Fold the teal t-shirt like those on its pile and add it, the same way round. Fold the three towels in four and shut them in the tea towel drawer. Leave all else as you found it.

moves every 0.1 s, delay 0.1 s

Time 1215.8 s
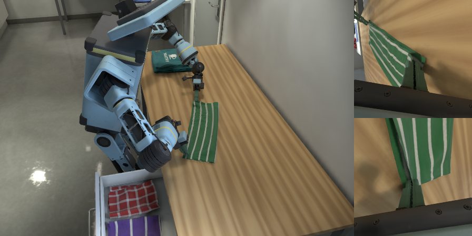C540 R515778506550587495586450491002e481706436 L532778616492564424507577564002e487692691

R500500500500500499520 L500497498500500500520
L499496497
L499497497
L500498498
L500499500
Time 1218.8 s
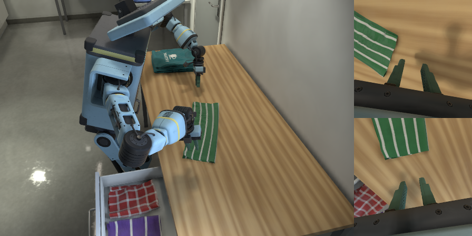C540 R522747485523597505596479482028e467680420 L536765643500595470491530595036e482673698

R512481481503502508500 L502495518515495501500
R510484483502502507500 L502496515514496501500
R508486486502501506500 L501497513511497501500
R506488489502500505503 L501497510509498501500
R505491492501500503500 L501498508507498501500
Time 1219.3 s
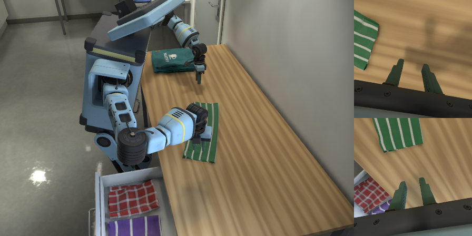C540 R527737476510599511598493479028e464675419 L537763652500600494484506598040e484670697

R504494494501501502500 L500498506505499500503
R502497497 L500499503502499500500
hold
hold
hold
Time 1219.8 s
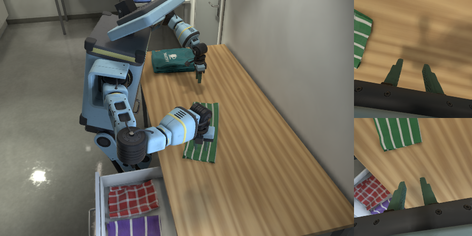C540 R528735474507599512598495479031e464675419 L538763654500600500482500598043e485670696

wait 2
B499499495
B495498482
B490496465
B486494450
R498500499500500500500 B484493440
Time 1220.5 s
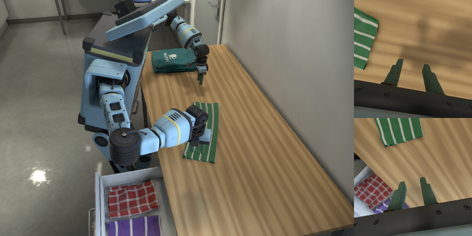C540 R522735468508599511596496474031e455675417 L541763648500600500487500599043e490670693

B484493438
B485493443
B488494454
B492496470
R501500500
